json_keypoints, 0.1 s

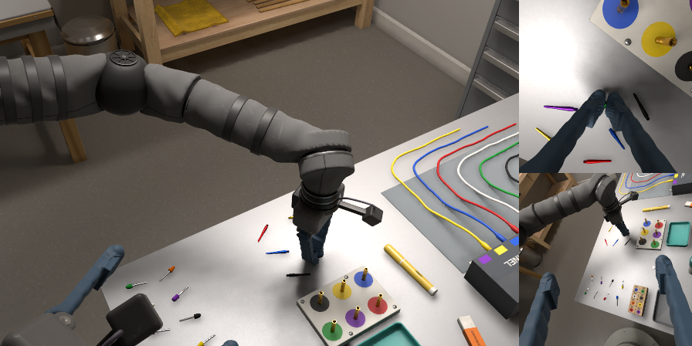R 419 -85 375, 45 69 -57, 66 -69 -31, 124. L 671 192 16, 0 0 -100, -73 -69 0, 2. Camera 453 -341 798, 15 69 -71, 98 -21 0
{"right": {"points": [365.2, -167.6, 444.2, 371.3, -35.7, 397.9, 466.0, -134.5, 352.9]}, "left": {"points": [670.8, 192.0, 135.9, 663.0, 184.7, 15.9, 678.9, 199.7, 15.9]}}

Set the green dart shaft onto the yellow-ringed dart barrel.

{"right": {"points": [365.7, -167.5, 444.1, 371.7, -35.6, 397.7, 466.4, -134.3, 352.8]}, "left": {"points": [670.0, 191.9, 129.8, 667.8, 179.9, 9.8, 672.0, 204.5, 9.8]}}
